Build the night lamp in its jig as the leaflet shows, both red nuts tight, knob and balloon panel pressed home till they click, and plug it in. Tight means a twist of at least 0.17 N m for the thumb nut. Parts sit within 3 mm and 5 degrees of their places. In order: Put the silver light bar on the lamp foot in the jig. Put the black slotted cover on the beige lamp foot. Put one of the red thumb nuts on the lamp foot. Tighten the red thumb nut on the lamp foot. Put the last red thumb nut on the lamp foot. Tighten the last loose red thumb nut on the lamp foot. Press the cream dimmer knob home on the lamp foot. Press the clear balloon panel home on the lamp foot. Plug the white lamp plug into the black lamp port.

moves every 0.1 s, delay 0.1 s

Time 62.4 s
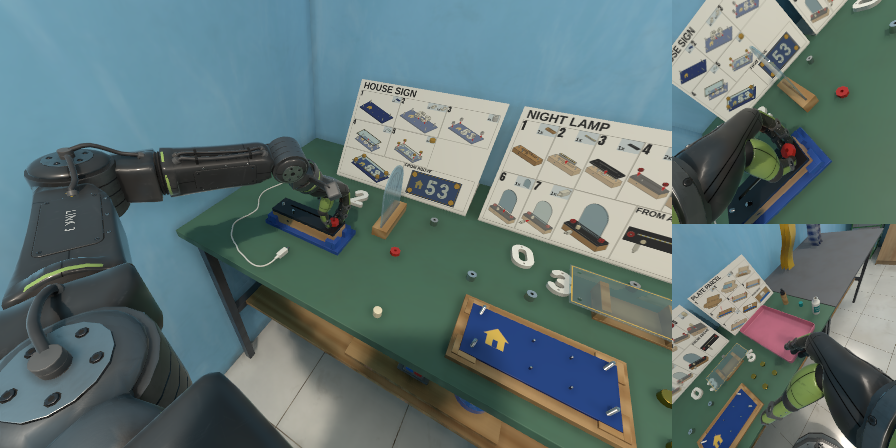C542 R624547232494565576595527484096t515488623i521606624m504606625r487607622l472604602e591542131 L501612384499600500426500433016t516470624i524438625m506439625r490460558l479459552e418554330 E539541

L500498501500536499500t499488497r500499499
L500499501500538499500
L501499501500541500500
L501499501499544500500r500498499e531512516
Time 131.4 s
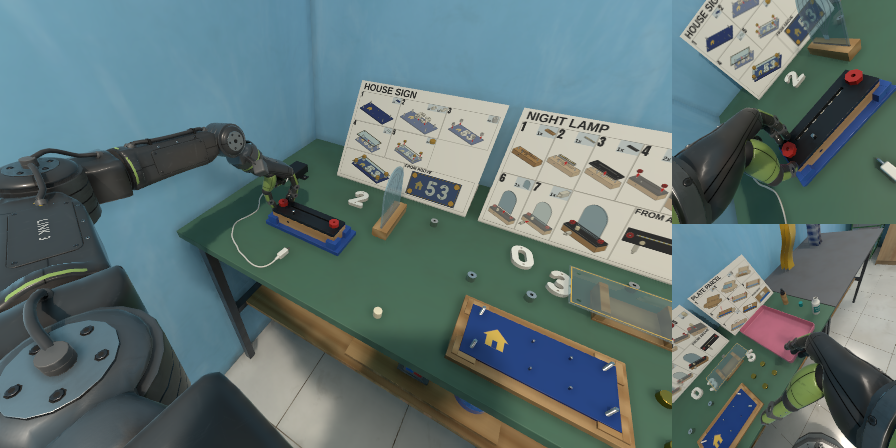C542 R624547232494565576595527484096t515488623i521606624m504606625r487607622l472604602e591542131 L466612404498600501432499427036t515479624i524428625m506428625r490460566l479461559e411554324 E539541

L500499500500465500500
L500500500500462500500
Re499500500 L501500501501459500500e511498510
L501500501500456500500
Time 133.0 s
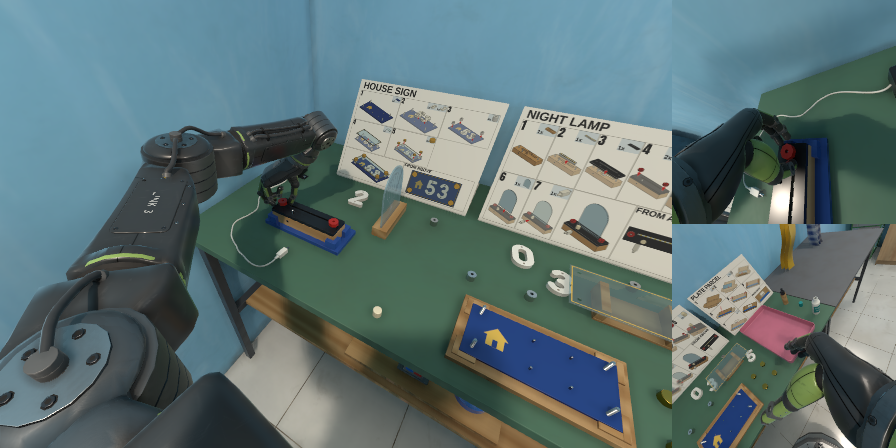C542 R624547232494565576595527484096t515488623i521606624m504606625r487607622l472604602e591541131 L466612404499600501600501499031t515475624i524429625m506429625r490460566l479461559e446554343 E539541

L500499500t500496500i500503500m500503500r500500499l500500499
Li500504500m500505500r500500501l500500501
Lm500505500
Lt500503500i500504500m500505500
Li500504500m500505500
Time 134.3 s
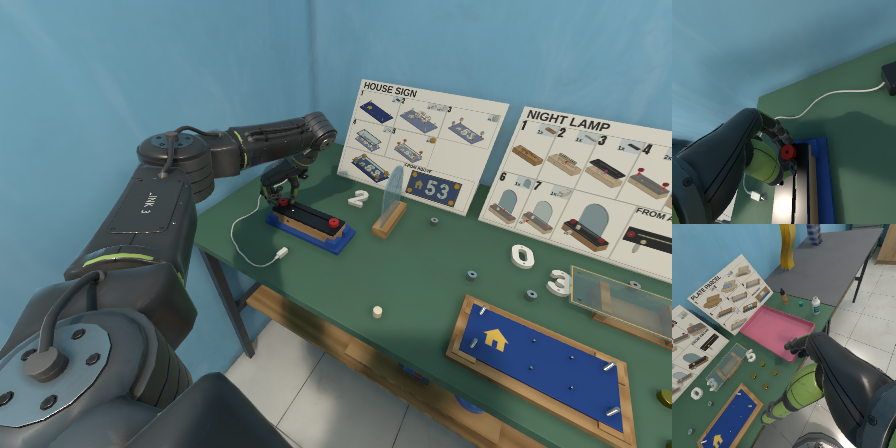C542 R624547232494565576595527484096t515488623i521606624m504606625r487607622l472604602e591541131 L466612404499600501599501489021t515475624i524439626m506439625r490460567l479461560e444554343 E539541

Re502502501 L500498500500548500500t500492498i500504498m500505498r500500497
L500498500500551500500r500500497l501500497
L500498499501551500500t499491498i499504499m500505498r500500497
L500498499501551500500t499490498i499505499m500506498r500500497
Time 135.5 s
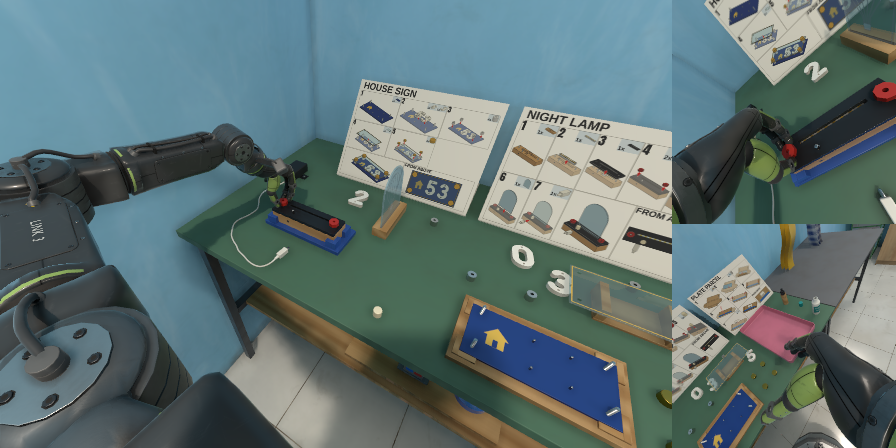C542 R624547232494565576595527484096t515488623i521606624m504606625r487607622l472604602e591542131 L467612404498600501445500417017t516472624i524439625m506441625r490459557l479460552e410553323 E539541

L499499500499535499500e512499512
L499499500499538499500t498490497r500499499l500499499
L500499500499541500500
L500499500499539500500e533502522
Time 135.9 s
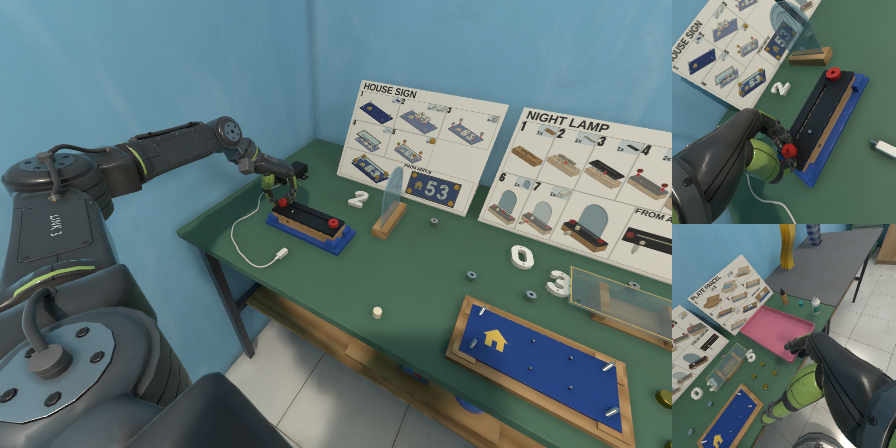C542 R624547232494565576595527484096t515488623i521606624m504606625r487607622l472604602e591542131 L467613404499600501409499458017t516471623i524439625m506441625r490458557l478459551e415554328 E539541

L500499500499534500500t498491498r500499500
L499498500499524500500t499496499i499503499m500503499
L499498500499511500500t501500500i500499500m500499500r500501500
Lt500502500i500498500m500498500r500501500
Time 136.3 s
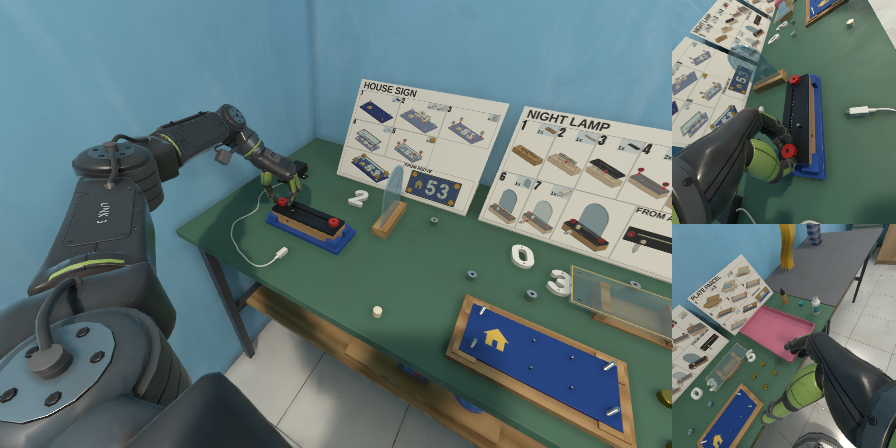C542 R624547232494565576595527484096t515488623i521606624m504606625r487607622l472604602e591542131 L467612404499600501400499506017t516471624i524439625m506440625r490457556l478458550e429555337 E539541

L499498499499499500500t500505500i500496500m500496500
Lt499508500i500492500m500490499r500501502l500502502
L500499499t499505501i499491500m500489499r500501503l501502505
L500499499500500500500i499494500r500501508l500501504
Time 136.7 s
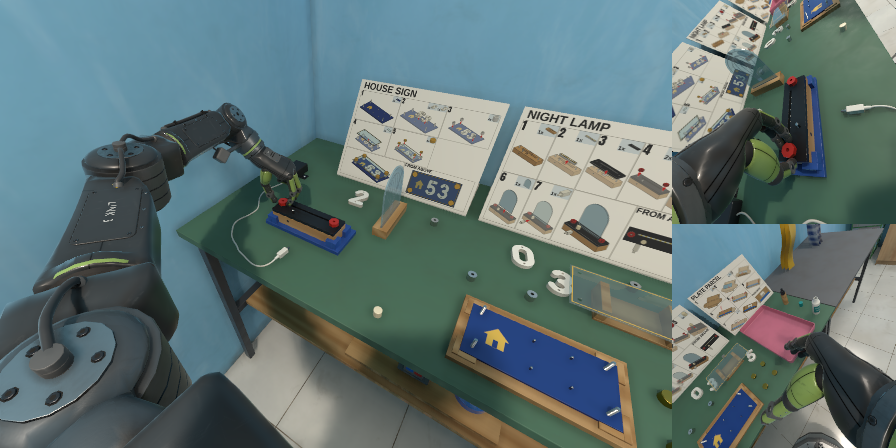C542 R624547232494565576595527484096t515488623i521606624m504606625r487607622l472604602e592542131 L467612404499600501400499508027t516476624i524434625m506435626r490458556l478459551e430555337 E539541

Lm500497500l501501506
L501499500500492500500m500501500
L501499500500479500500i500501500r500500502l501501504
L500499500500469500500r500500502l500500502
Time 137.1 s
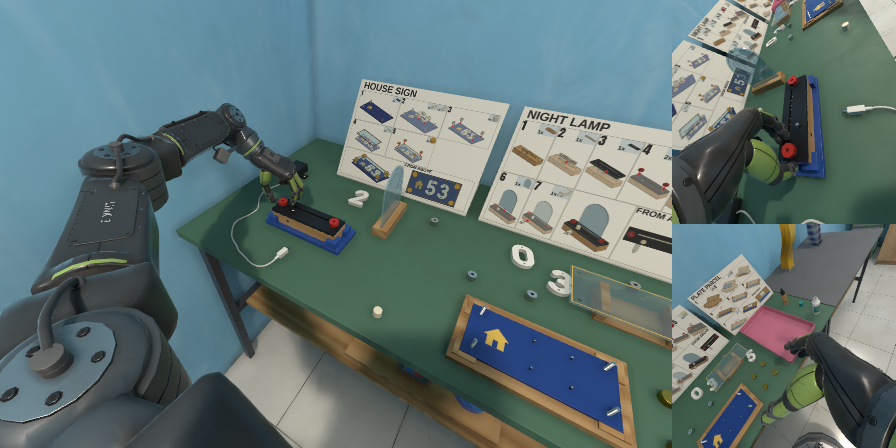C542 R624547232494565576595527484096t515488623i521606624m504606625r487607622l472604602e591542131 L467612404499600501400499503036t515478625i523428625m506427625r490460564l479461557e428555336 E539541

L500499499500463500500
L500498499500460500500
L501498499501462500500
L501499499501465499500
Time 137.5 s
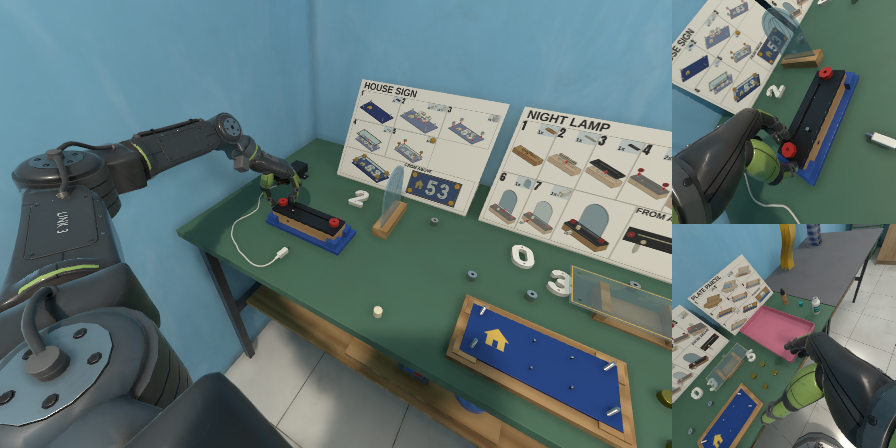C542 R624547232494565576595527484096t515488623i521606624m504606625r487607622l472604602e592542131 L466612404498600500412499452035t515478625i524429625m506428625r490460566l479461559e415553328 E539541

L501499500500466499500
L501500500500466499500
L501500500500466500500
L500500500500466500500t500499500
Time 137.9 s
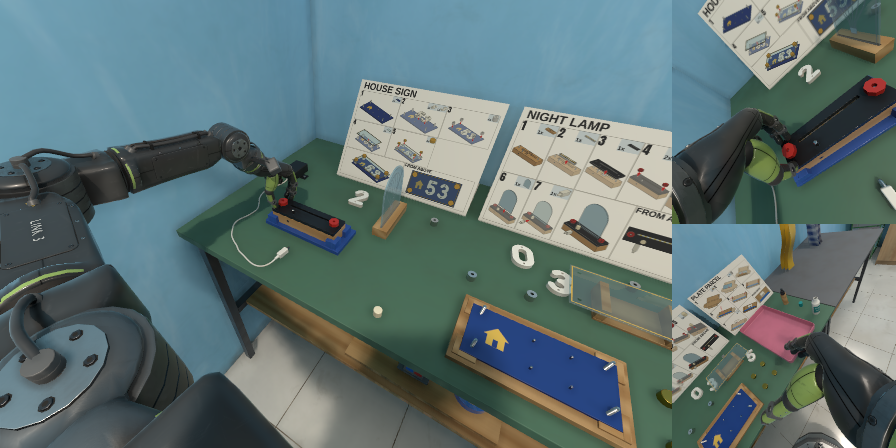C542 R624547232494565576595527484096t515488623i521606624m504606625r487607622l472604602e592542131 L467612404499600501448500414035t515478625i524429625m506428625r490460566l479461559e410553323 E539541

L501499501500467500500t500494499i500502500m500502500r500500499
L501500501500471500500t500499500i500499500m500499500r500501500
Re500501500 L501500501501483500500t500494499i500503500m500502500r500500499e507496506
Lt500501500i500501500m501500500r500500501
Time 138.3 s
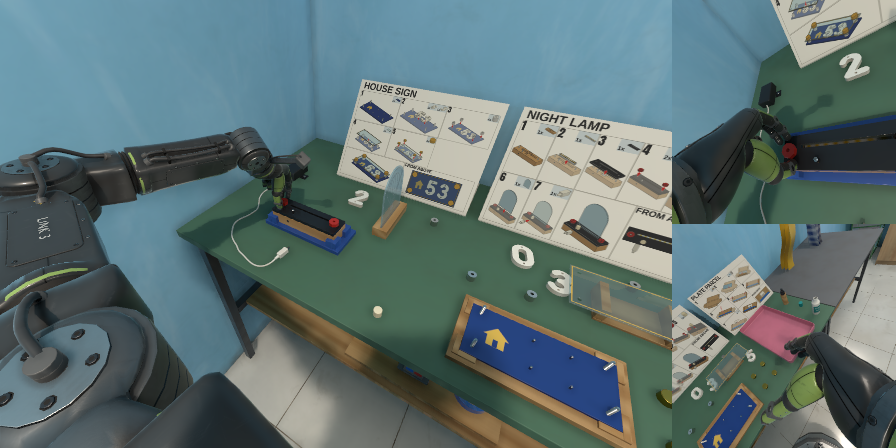C542 R624547232494565576595527484096t515488623i521606624m504606625r487607622l472604602e592542131 L467612404499600501494501400031t515475624i524429625m506429625r490460565l479461559e412553325 E539541

Lt500495499i500503500m500502500r500500499
L501500499499500500500t499503500i500499500r500500501
L501499500i500499500
Li500499500
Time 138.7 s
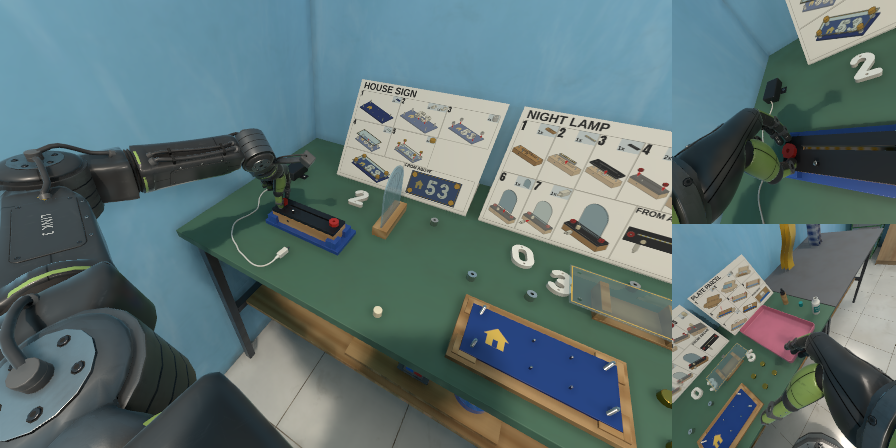C542 R624547232494565576595527484096t515488623i521606624m504606625r487607622l472604602e592542131 L467612404499600501499501400027t515473624i524431625m506430625r490460565l479461559e412552326 E539541

L500499500500499500500t500497500i500505500m500504500
L501500500500493500500i500505500
L501500501499489500500i500505500m500504500
L501500501499492500500t500497500i500505500m500504500
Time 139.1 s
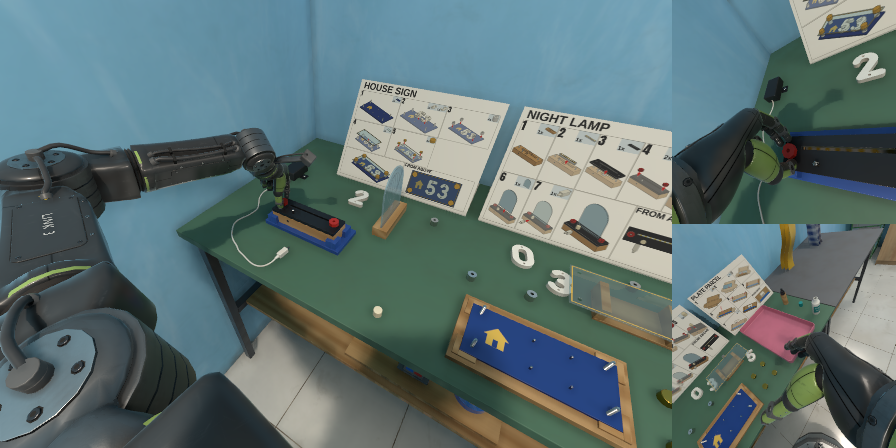C542 R624547232494565576595527484096t515488623i521606624m504606625r487607622l472604602e592542131 L467612404500600501504501400025t515473624i524434625m506433625r490460566l479461559e413552326 E539541

Li500505500m500504500
Lt500502500i500505500m500504500
L500499500500501500500i500500499m500504500
L500499500500500500500i500499499m500504500
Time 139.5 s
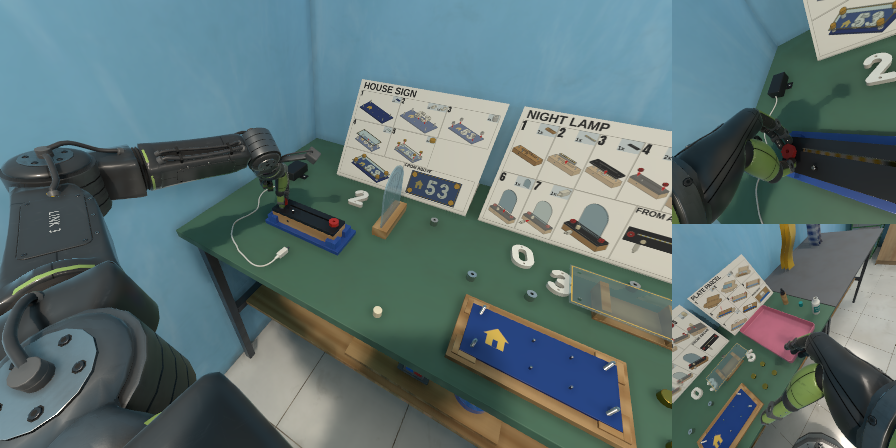C542 R624547232494565576595527484096t515488623i521606624m504606625r487607622l472604602e592542131 L467612404500600500511500401020t515472624i524437626m506438625r490460566l479461559e414552328 E539541

Lm500504500
Lm500505500
L501500499500504500500t501493499i499503500m500503499r500500499
L501500499500519500500t502481495i498509498m500508496r500500497l500500498
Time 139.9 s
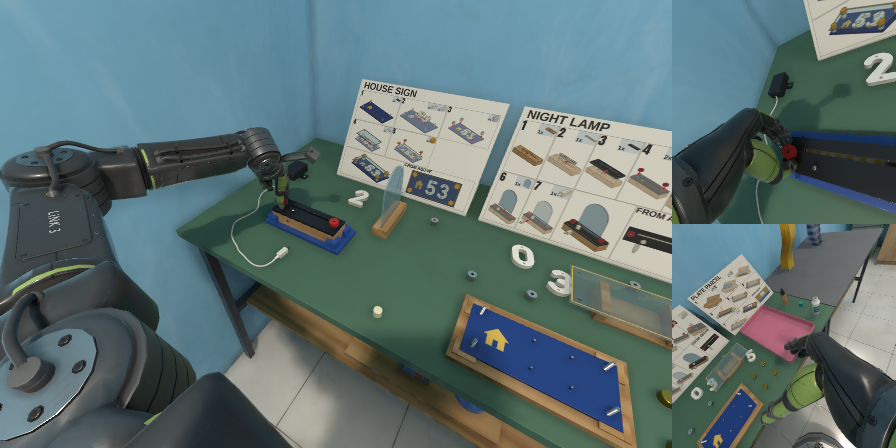C542 R624547232494565576595527484096t515488623i521606624m504606625r487607622l472604602e592542131 L467612404500600500511500401021t515474624i524436625m506440626r490460566l479461559e414552327 E539541

L501499499500533500500t503474491i498512496m500511493l501500497
L500499500500537500500t501481494i499510497m500509495r500500497
L500499500500536500500t500480493i499511496m499510495r500500497l501499497
L501499500500536500500t500476491i498514495m499512494r500500497
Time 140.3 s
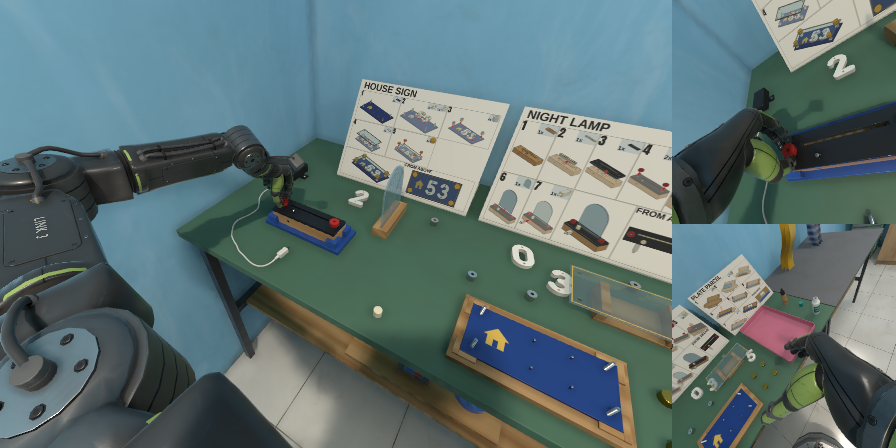C542 R624546232494565576595527485096t515488623i521606624m504606625r487607622l472604602e592542131 L467612404499600500470499404015t517470623i524438625m506442625r490460563l479461557e411553324 E539541

L501499500500535500500t501474490r500500497l500500498
L500498500500534500500t501473489i497516494m500515493r500500497l500500498
L500498500500535499500t501474491i497515495m500514494l500500498
L501499500501537499500i497516495r500499497l500499498
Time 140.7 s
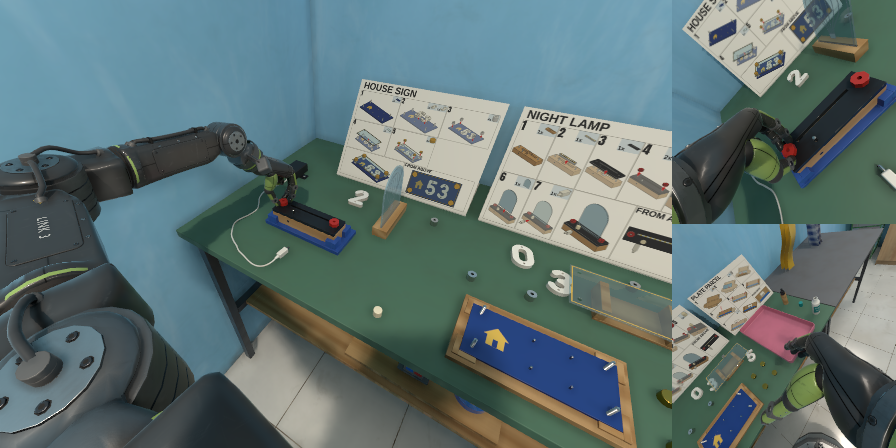C542 R624547232494565576595527484096t515488623i521606624m504606625r487607622l472604602e592542131 L467612404499600500426499433015t517469623i524438625m506442625r490460560l479460554e412553325 E539541

L501499499501538500500t500477491i497514495m499512494
L501499499500527500500t499490497i499506498m500505498r499500500e520500515
L501499499500512500500t498501500i500500499m500499500r500501502l500501501
Lt498503500i501498500m501496500
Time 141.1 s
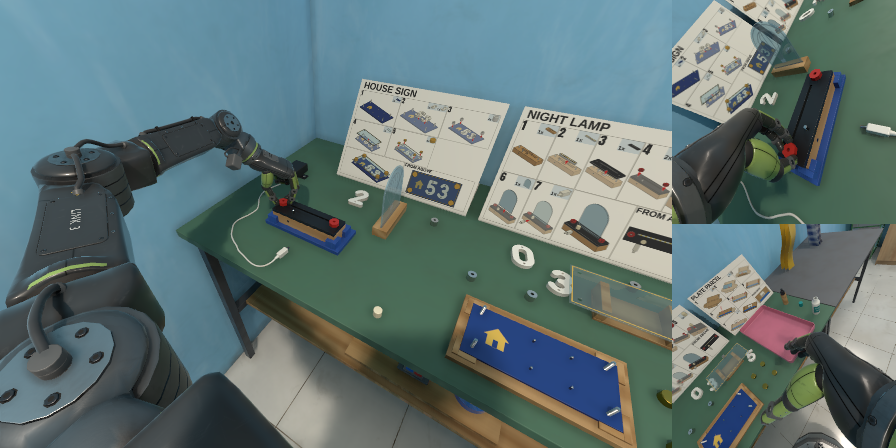C542 R624547232494565576595527484096t515488623i521606624m504606625r487607622l472604602e592542131 L467612404500600500403500476015t519470624i524437625m506443625r490459557l479459552e420554332 E539541

L500499498500500500500t497504500i500496500m500494500
Lt496509500i500492500m500486500r500500502l500500502
Lt497507500i499491500m500485500r500499504l500500504
Lt498504500i500495500r500500504l501501503
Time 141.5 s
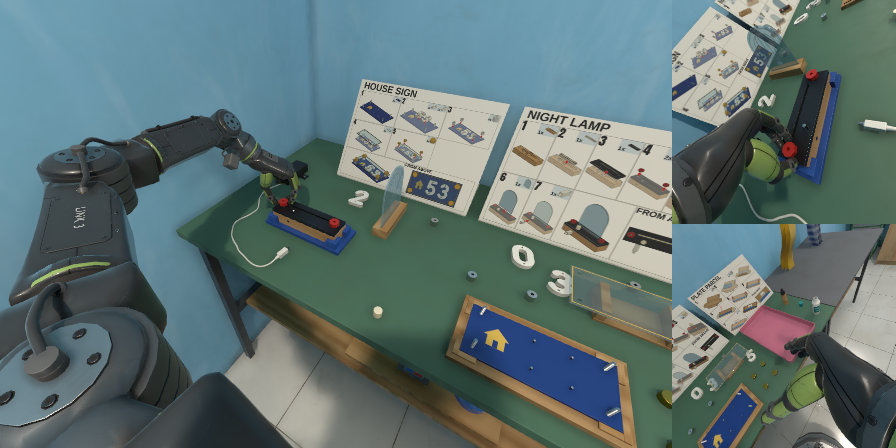C542 R624547232494565576595527484096t515488623i521606624m504606625r487607622l472604602e592542131 L467612404500600500402500478025t517474624i524433625m506436625r490460560l478460554e421554332 E539541

Lm500498500r500499503l501501503
Li500501500r500500502l500500502
L500499500500499501500r500500502l500500502
L500499500500486501500r500500502
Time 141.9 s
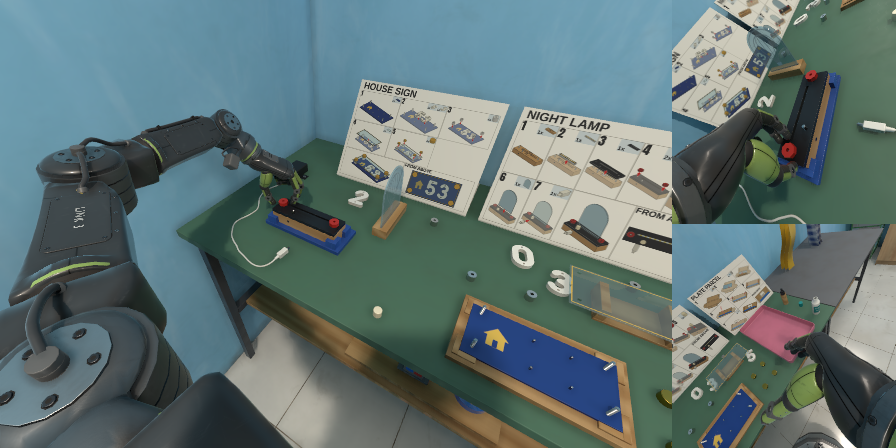C542 R624547232494565576595527484096t515488623i521606624m504606625r487607622l472604602e592542131 L467612404500600500402500478037t515479624i524427625m506427625r491460564l479461558e420554332 E539541

L500499500500469501500m500501500l500500501
L500499500500463500500
L501499499500464499500
L501499499500465499500
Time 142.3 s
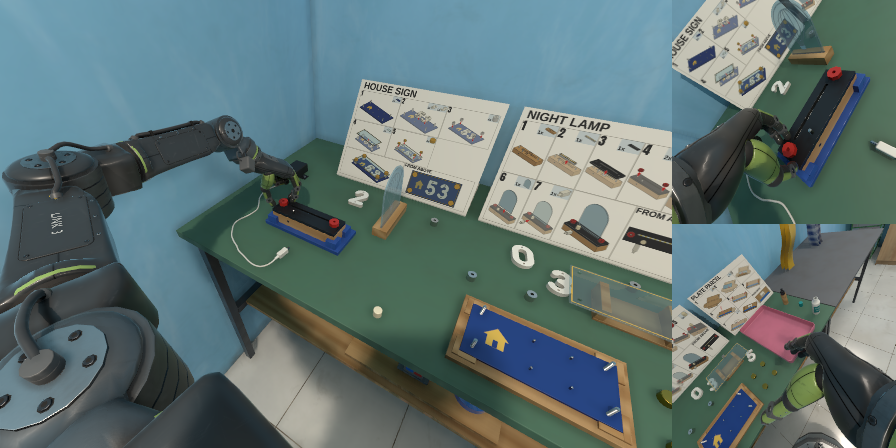C542 R624547232494565576595527484096t515488623i521606624m504606625r487607622l472604602e592542131 L467612404499600500414499450036t515478624i524428625m506428625r491460566l479461559e413553327 E539541

L501499500500466500500t500498500i500502500m500501500
L501500500500466500500t501489499i499506499m500505499r500500498l501500499
L501500500500467500500t500496500i500503500m500502500r499500500l501500500
L500499501500479500500t501487497i499507498m500507498r500500498l500499498
